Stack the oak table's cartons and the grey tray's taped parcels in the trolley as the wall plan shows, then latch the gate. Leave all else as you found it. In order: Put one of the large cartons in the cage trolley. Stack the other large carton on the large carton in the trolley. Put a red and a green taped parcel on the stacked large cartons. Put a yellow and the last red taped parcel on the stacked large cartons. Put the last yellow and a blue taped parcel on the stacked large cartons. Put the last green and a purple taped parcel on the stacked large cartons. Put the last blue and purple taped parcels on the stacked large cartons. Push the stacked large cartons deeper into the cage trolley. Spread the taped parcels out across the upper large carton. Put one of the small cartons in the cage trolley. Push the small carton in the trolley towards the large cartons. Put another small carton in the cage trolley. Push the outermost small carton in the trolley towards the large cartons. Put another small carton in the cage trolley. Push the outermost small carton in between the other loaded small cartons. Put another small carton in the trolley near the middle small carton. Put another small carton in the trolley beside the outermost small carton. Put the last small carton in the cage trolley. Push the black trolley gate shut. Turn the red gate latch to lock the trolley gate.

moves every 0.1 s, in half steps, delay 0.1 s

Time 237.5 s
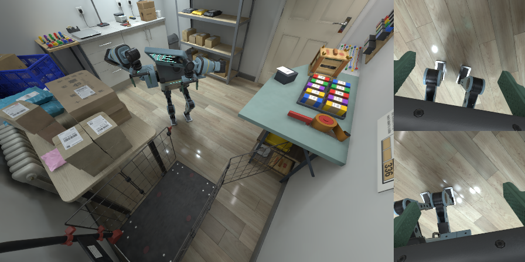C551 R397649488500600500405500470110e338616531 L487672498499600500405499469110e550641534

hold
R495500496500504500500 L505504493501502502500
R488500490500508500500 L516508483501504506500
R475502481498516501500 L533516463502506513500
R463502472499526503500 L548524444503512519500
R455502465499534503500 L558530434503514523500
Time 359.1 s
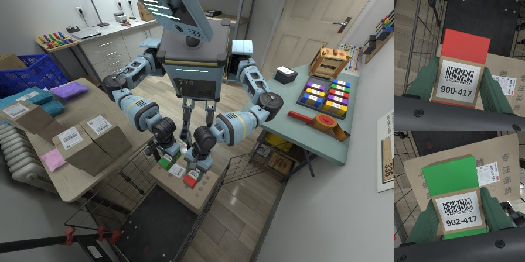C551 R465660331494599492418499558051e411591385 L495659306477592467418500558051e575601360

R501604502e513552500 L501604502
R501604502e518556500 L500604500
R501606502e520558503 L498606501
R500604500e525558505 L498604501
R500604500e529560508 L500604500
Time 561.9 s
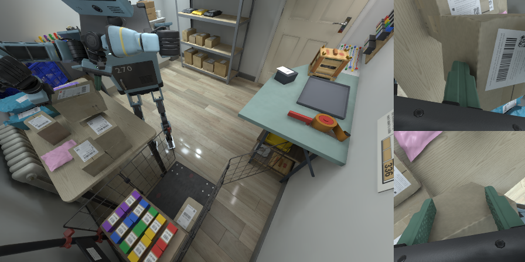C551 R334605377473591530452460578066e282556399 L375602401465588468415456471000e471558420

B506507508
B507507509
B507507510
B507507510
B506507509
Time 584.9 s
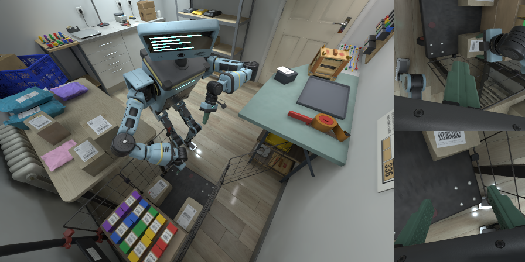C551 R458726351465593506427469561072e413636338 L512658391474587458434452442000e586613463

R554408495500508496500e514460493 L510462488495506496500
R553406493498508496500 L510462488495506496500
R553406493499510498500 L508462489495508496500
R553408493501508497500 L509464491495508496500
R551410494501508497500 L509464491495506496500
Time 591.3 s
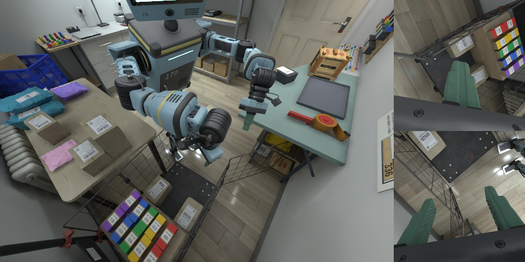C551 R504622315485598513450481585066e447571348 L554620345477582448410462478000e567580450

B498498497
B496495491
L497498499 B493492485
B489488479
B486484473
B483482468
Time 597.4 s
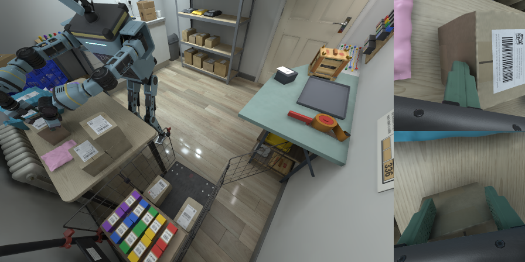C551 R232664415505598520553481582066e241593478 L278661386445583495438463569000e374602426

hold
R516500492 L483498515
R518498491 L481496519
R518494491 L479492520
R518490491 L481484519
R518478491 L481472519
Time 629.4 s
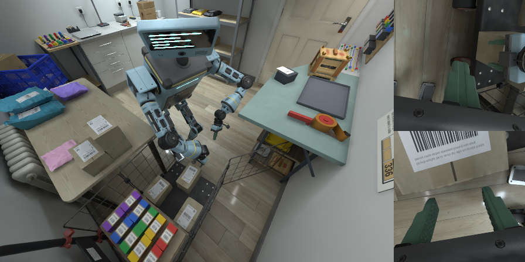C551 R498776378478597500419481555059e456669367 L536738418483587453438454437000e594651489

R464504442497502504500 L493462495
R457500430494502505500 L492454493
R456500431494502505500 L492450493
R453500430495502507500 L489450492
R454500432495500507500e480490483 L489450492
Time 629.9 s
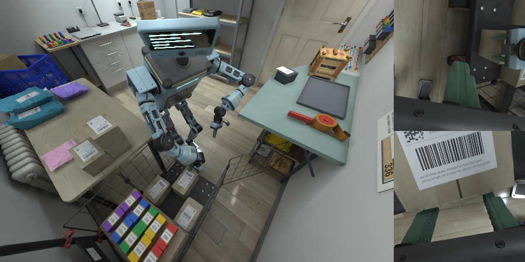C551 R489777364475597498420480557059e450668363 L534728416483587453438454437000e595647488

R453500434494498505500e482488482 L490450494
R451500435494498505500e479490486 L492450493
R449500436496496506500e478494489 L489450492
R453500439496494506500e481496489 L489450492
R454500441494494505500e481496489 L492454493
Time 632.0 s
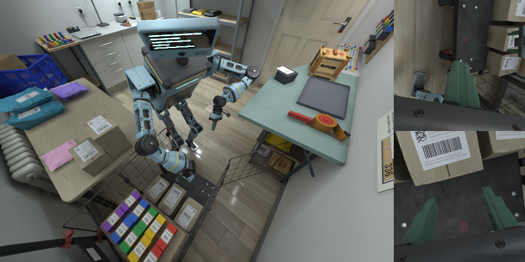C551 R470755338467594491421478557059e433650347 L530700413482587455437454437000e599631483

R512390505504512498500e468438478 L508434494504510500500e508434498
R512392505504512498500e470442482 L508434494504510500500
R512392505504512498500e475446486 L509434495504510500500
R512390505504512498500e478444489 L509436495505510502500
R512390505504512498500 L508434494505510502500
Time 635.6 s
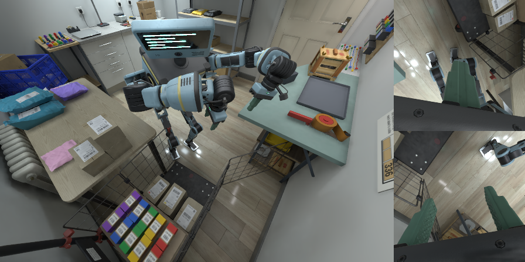C551 R512621359486596523471474592065e446581355 L564619376464593493410463476000e583590455

B488490449
B487488443
B486487437
B484486431
B483486427
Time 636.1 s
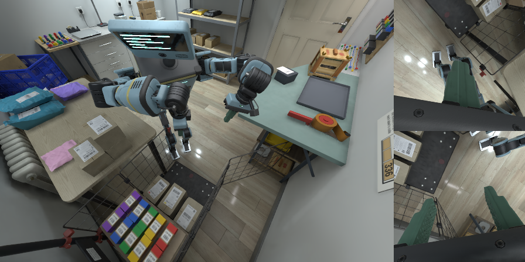C551 R475621351491596526491474596065e413581362 L530619357463593501407463496000e566590432

B482485423
B482484421
B482484421
B481485421
B481485421
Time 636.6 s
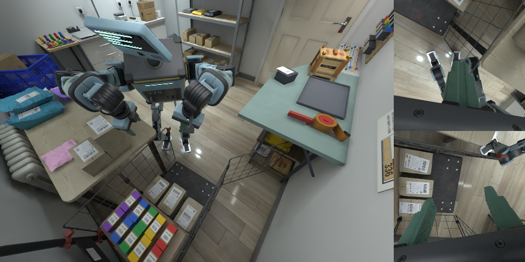C551 R424621355500596527520474594065e368581383 L478619344465593512410463524000e535590405

L501498502 B482485423
B483485426
B484486430
B485487436
B487488441
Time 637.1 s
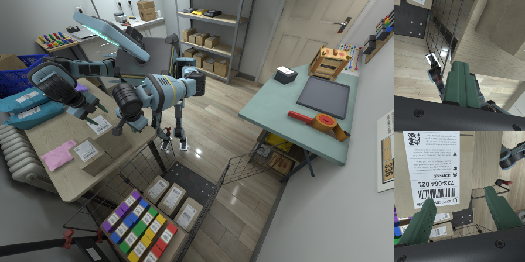C551 R378621373507596526546474585065e332581416 L427619347470593521420464548000e499590389

B488490448
B490491455
B492493463
B494494472
B496496481
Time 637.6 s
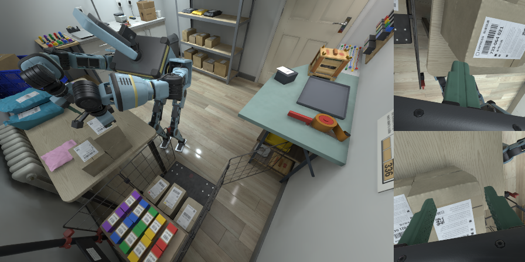C551 R354621390512596524560474575065e314581442 L397619356474593526430464561000e473590384

B498498490
hold
hold
hold
hold
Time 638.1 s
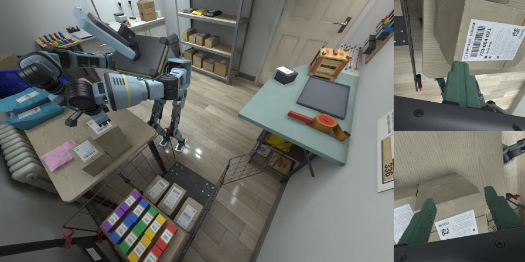C551 R351621392512596524562474574065e311581448 L393619358475593527431463563000e468590384

hold
R500518500500502500500 L500518496500502500500
R498536501500504500500 L498536492500504500500
R496550500 L497550490500506500500
R497552499500504500500 L498552492
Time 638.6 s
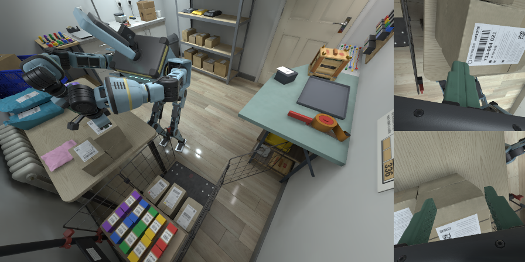C551 R350627392512596524563474573065e309584448 L392626356476593527433463565000e468593383

R500550500 L500550496
R501544502500500500500 L499544498
R501542502 L498542501
R502538499 L496538502
R504528495e504506494 L496528505
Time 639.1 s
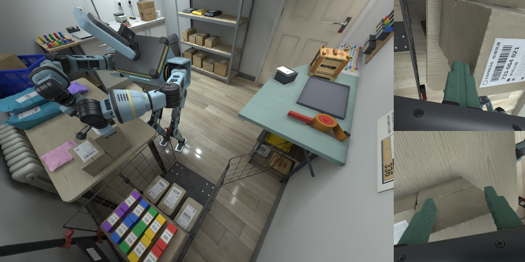C551 R350639392513596524564474572065e307589447 L392637356476593527434464565000e469599381

R510514493 L493516508
R512504489 L488506513
R514502488 L486502512
R511500490 L487500509501502502500
R513500491 L486500512501502502500
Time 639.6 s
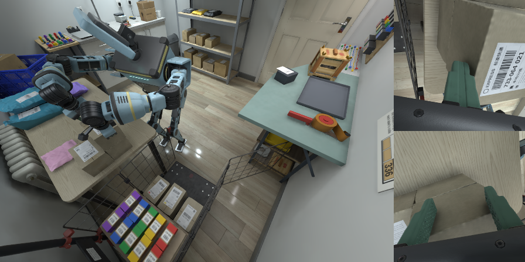C551 R352642390512596524565474571065e309590445 L390640358476593527433464565000e469600381

hold
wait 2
L486500512
R512500492 L486498512
R512496492 L486492512
R512490494 L484486513e493486504
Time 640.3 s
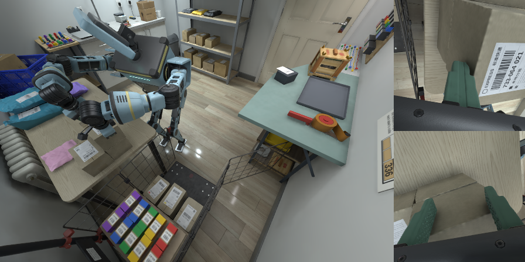C551 R352642390512596524564474572065e309590445 L390640358477594526433465565000e469600381

R512480494 L486476512e493486504
R516472492 L489466510e496486505
R528468481 L500462500e500486504
R539470471 L512464489
R544478466499498498500 L518472486
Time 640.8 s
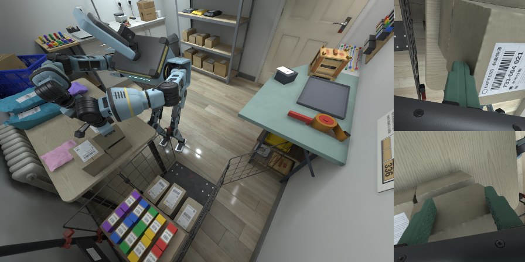C551 R353637388513596524564474572065e312588444 L391635356478594526432466565000e468596382

R542486467499496498500 L517480489504498507500
R522492482500492500500 L502486508504494507500
R502496499500490500500 L484490531504492507500
R477498521499486498500 L463492555504490507500
R458498537499484498500e455492530 L445490573504488507500
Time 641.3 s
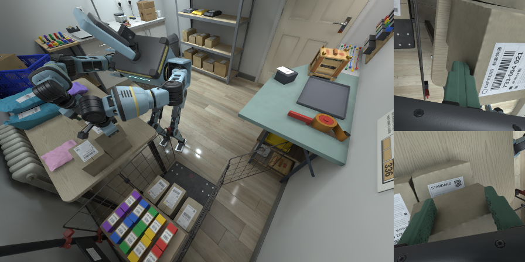C551 R358633384511596525561473575065e319588440 L397632354475594525430465562000e473596382

R450498543499484498500e449490537 L438492581504486507500
R449498544500484500500e450494539 L439492583504486507500
R449498542500482500500e454498537 L439492583504486507500
R448496543500482500500e455500539 L439492583504486507500
R449498544500484500500e457502540 L438494581502486508500
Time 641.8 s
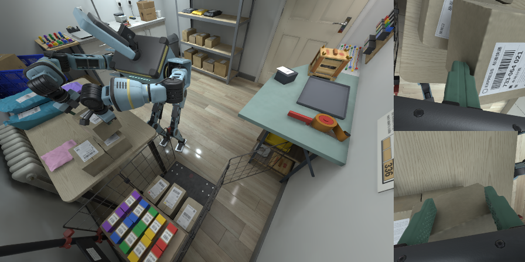C551 R340633397507596526547474584065e301587453 L383631374471593522421464549000e472592383

R449498544500484500500e459502543 L438494581502486508500
R449498544501484497500e462500544 L438492581503486510500
R448498543501484497500e466500542 L437492579503484510500
R448498543500484500500e466508542 L439492578502484508500
R449498544500484500500e466510544 L437492579501486506500
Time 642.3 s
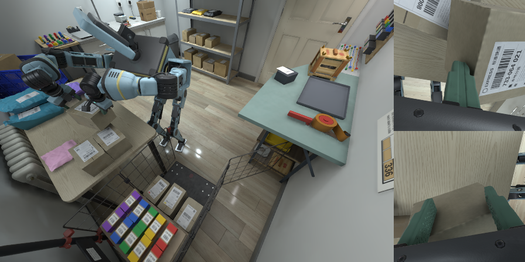C551 R323633409503596527533473591065e290588466 L370631393465592517415461536000e464587385

R449498544500484500500e470506547 L437494579504486507500
R449498542500484500500 L438494577502486508500
R457498538500486500500 L443494569501488506500
R465498532500488500500 L451492559501490506500e455476523
R478498523500492500500 L461494542502492508500e471482517
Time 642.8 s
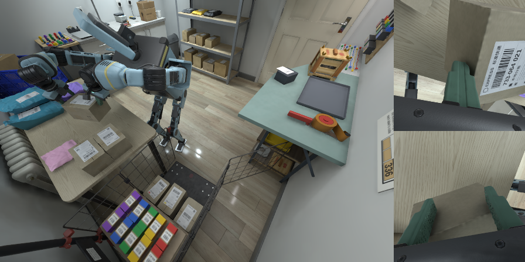C551 R309633420500596527521474594065e283591476 L357631410462592512412460526000e453581390

R488498513500496500500 L472494528
R498500505 L483494515501498506500
hold
R508498498500500500500
R508498498
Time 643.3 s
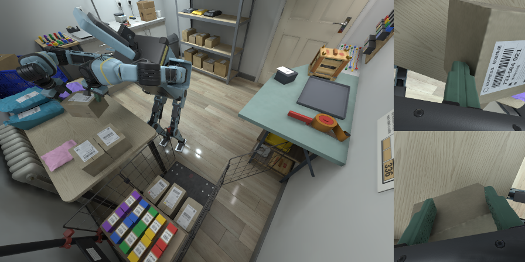C551 R304633423498596527516473595065e281592481 L353631416460591511411459521000e449578392

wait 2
B500500502
B501501504
B502501506
B502501508
B502501511
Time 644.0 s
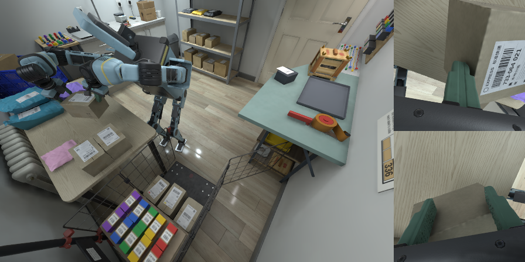C551 R306633421498596527514473595065e282591477 L354631415460591510411459520000e451579392

B502501513
L490494503 B503501514
B503502515
B503502516
B503502517
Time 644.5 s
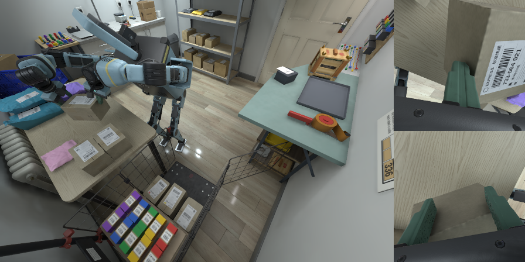C551 R310633414497596527510473596065e283591470 L358631410460591508410459516000e456579392

B503502517
B503502516
B503501515
B503501513
B502501512
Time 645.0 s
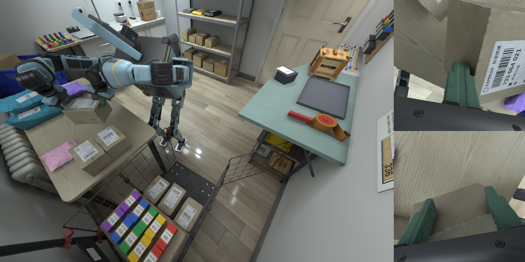C551 R317633405495596527503473596065e286591458 L365631404459591506409459510000e464579393

B502501510
B502501508
B501501505
hold
B500500501
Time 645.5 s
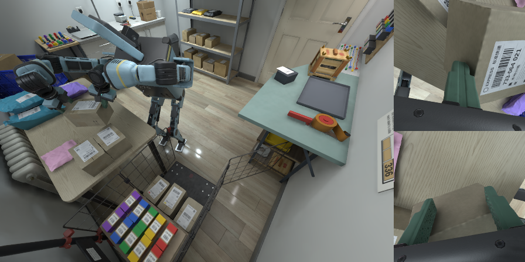C551 R320633401494596527501473596065e288592454 L368631401459591505409459507000e467579393

B501500503
B501500506
B502501508
B502501510
B502501512
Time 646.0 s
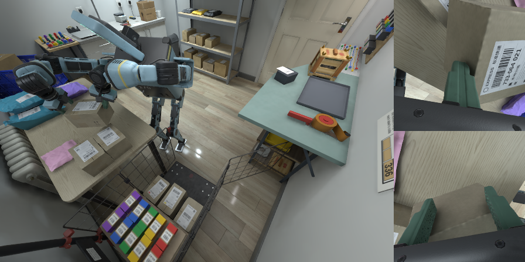C551 R321633399494596527499473596065e288592451 L370631400459591504409459505000e469579393

B503502514
B503502515
B503502516
B503502516
B503502516
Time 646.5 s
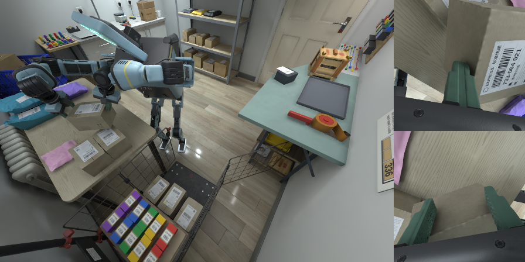C551 R328633392492596526494473596065e292592442 L376631396459591502409459500000e475579394

B503501516
B503501515
B503501514
B502501512
B502501510
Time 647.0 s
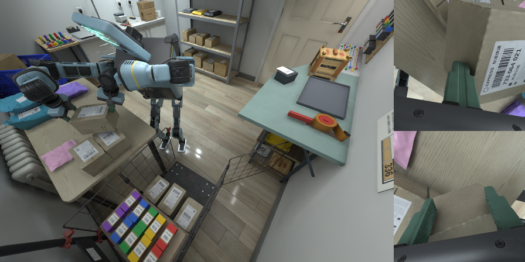C551 R334633385491596526488473596065e296592433 L383631391459591499409459495000e482579396

B502501507
B501501505
hold
B500500502
B501500503
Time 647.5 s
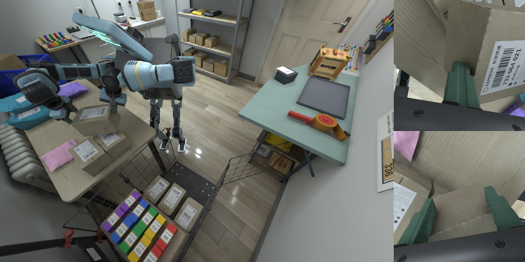C551 R338633382490596526486473595065e298592429 L386631390459591498409459493000e485579397

B501501505
L490496498 B502501508
B502501511
B502501513
B503502514
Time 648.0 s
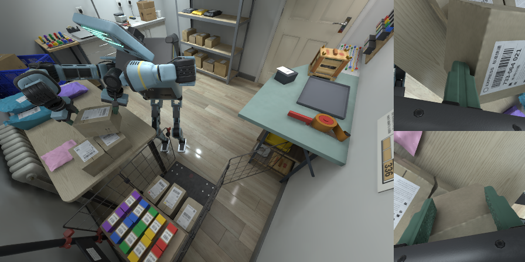C551 R341633379489596525483473595065e300592425 L389631388459591497409459491000e488579397

B503502515
B503502516
B503501516
B503501516
B503502516
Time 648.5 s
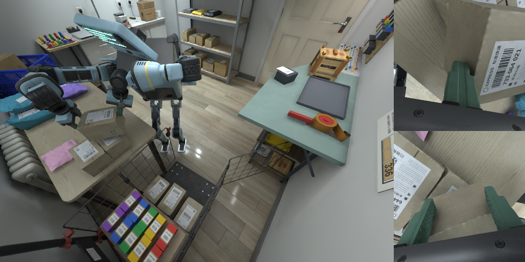C551 R349633373488596525478473594065e305592416 L396631385459591495410459485000e494579400

B503502515
B503501513
B503501512
B502501510
B501501507
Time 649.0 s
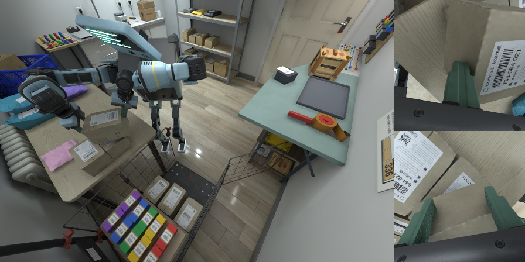C551 R356633367487596524473473592065e310591408 L403631381460591493411459480000e500579402

B501501505
hold
B500500501
B500500503
B501500506
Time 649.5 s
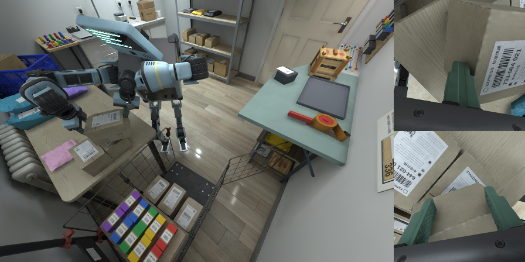C551 R359633365486596524471473592065e312591406 L405631381460591492411459479000e502579403

B502501508
B502501510
B503502513
B503502515
B503502515
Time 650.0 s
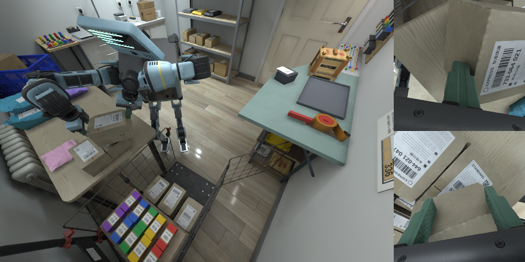C551 R364633362486596523468473591065e316592401 L409631379460591490412459476000e505579405

B503501516
B503501516
B503502516
B503502516
B503502515
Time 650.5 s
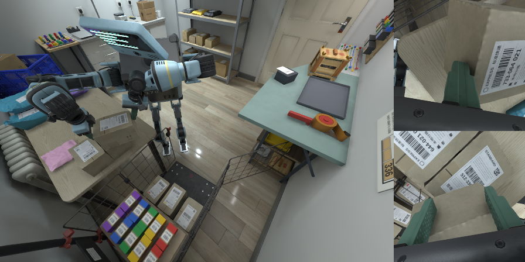C551 R373633357484596522463473589065e322592393 L417631377461591488414459471000e511579408

B503501513
B502501511
B502501510
B501501507
B501500505
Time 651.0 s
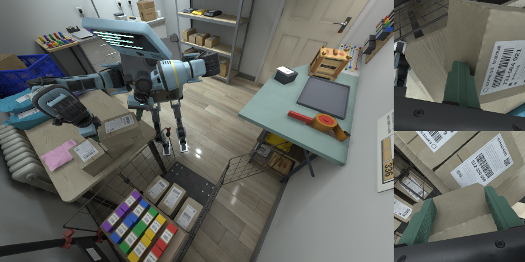C551 R380633353483596521458473587065e328592387 L424631375461591486415459466000e516579411

hold
B500500501
B500501503
B501501506
B502501509
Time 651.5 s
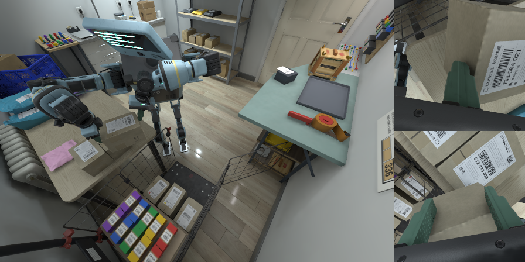C551 R382633352483596521457473586065e330592385 L425631375462591486416459465000e517579412

B503501511
B503501513
B503502514
B503502516
B503502516
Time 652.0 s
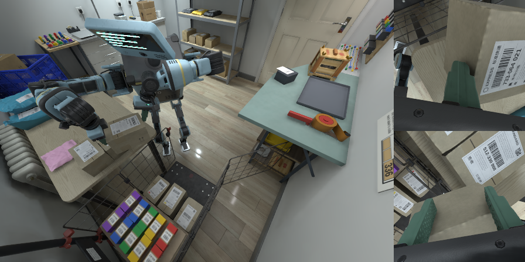C551 R389633349482596520453473584065e335592380 L431631374462591484417459462000e522579414

B503502516
B503501516
B503501516
B503502515
B503502513
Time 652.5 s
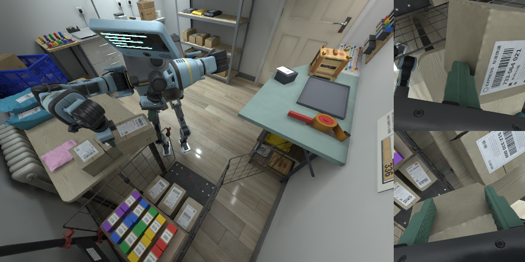C551 R399633346481596519448473581065e343591373 L440631372463591482420459456000e527579419

B502501511
B501501509
B501501507
hold
B501500501
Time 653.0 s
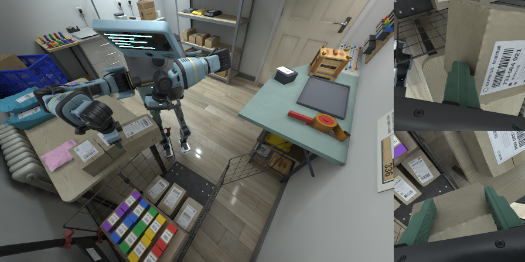C551 R406633344480596518445473579065e349591369 L445631372464591480422459453000e531579422

B501500502
B501500504
B501500507
B501501509
B502502511
